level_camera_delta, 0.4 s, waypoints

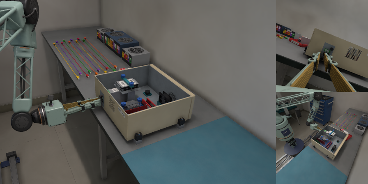R -184 666 979, 87 0 49, 47 -24 -85, 19. Base. Camera 1512, 2 52 85, 100 -5 0

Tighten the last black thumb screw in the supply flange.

R497504504441500467490 B500500500
